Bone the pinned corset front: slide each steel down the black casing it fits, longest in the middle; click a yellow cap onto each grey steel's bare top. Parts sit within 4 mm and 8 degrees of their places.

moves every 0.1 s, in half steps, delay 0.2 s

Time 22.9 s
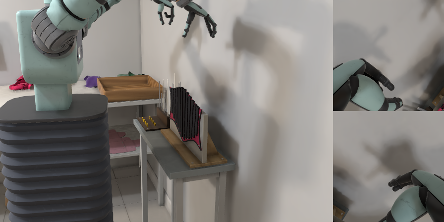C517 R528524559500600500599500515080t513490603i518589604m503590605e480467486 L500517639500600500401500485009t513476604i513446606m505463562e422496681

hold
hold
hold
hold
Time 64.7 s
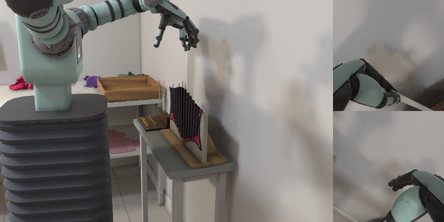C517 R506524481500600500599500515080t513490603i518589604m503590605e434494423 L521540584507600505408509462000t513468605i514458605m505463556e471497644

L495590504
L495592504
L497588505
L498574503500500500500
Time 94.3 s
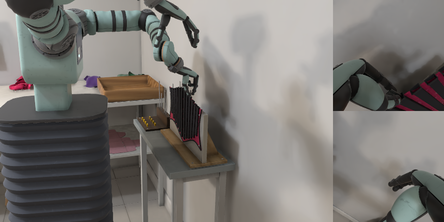C517 R506524481500600500599500515080t513490603i518589604m503590605e434494423 L524582578507599507408509462005t513474604i514451605m506463557e478515633

L499490502t500498500m500500502
L499478502
L496462502m500500502
L494446508
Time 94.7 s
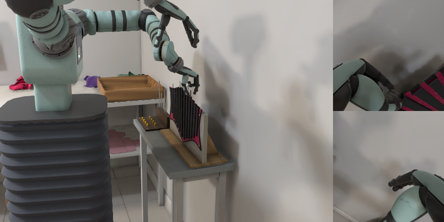C517 R506524481500600500599500515080t513490603i518589604m503590605e434494423 L524581578507599507408509462010t513477604i513446605m506463560e478515633

L491444528
L484452552
L477468576
L471482594
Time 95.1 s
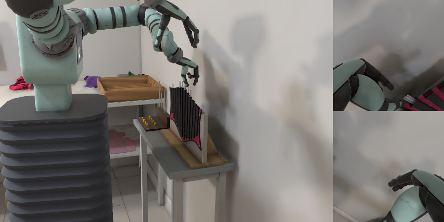C517 R506524481500600500599500515080t513490603i518589604m503590605e434494423 L523570582507599507408510462009t513476604i513446605m506463562e475506640

L469492605500498500500
L468498607
L468498607500500500500
L469498605
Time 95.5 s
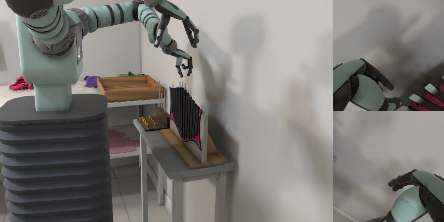C517 R506524481500600500599500515080t513490603i518589604m503590605e434494423 L518567599508599507408510462009t513476604i513446605m506463562e466505655

L469498605
L469498605499498502500
L469498605
L470498603498500499500
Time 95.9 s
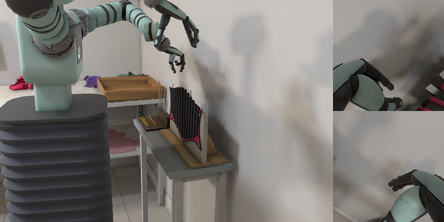C517 R506524481500600500599500515080t513490603i518589604m503590605e434494423 L511567622508599507408510462009t513476604i513446605m506463562e448505672

L468500602
L467500604
L469502605
L470506603
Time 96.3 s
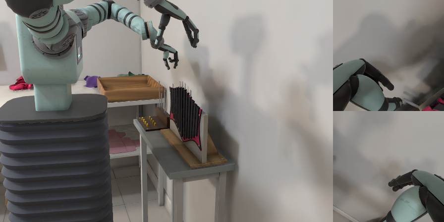C517 R506524481500600500599500515080t513490603i518589604m503590605e434494423 L504568648508600505408510462009t513476604i513446605m506463562e421503683

L469512600
L469516600498500499500
L471524599
L470534596
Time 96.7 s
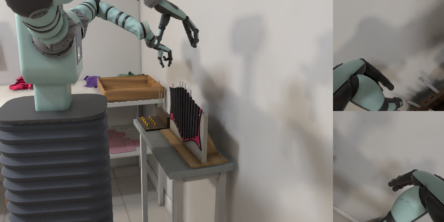C517 R506524481500600500599500515080t513490603i518589604m503590605e434494423 L497570671508600505408509462009t513476604i513446605m506463562e406500684

L475546582500498500500
L481556562
L487554540
L494540520500500500500
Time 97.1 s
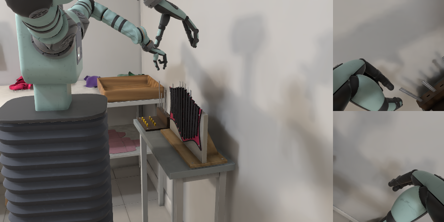C517 R506524481500600500599500515080t513490603i518589604m503590605e434494423 L492578689508600504408509462009t513476604i513446605m506463562e403500684

L497522505
L498506499
L497498498
L497496498
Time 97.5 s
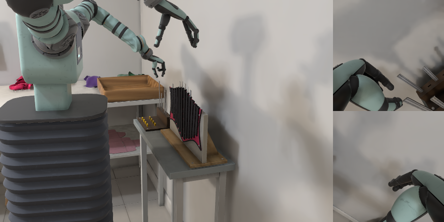C517 R506524482500600500599500515080t513490603i518589604m503590605e434494423 L491588695508600504408509462009t513476604i513446605m506463562e405504685

hold
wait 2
L499496497
hold
hold
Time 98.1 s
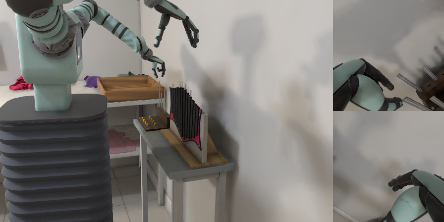C517 R506524482500600500599500515080t513490603i518589604m503590605e434494423 L491588695508600504408509461009t513476604i513446605m506463562e405504685

hold
L498506499
L498518499
L498528499
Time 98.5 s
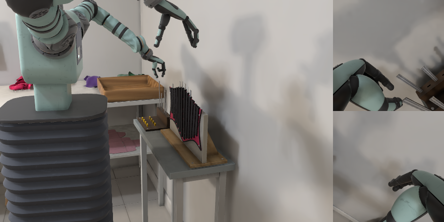C517 R506524481500600500599500515080t513490603i518589604m503590605e434494423 L491589694508600504408509461009t513476604i513446605m506463562e406504685

L499532497
L498528499e516512501
L498520499
L498508499
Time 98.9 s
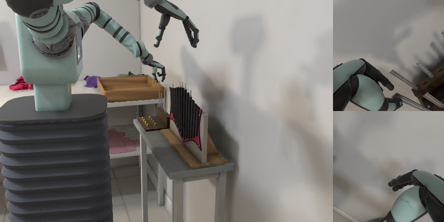C517 R506524482500600500599500515080t513490603i518589604m503590605e434494423 L491596694508600504408509461009t513476604i513446605m506463562e409507686

L498502499
hold
Lt500497500i500503500
Lt500495500i500505500
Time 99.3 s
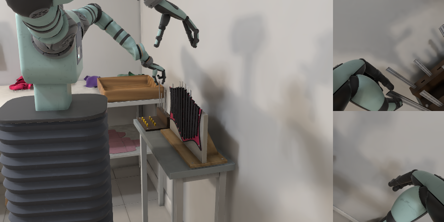C517 R506524481500600500599500515080t513490603i518589604m503590605e434494423 L491598694508600504408509461009t513476604i513446605m506463562e410508686

hold
Lt500495500i501506500
Lt500495500i501506500
Li501506500
Lt500495500i501506499
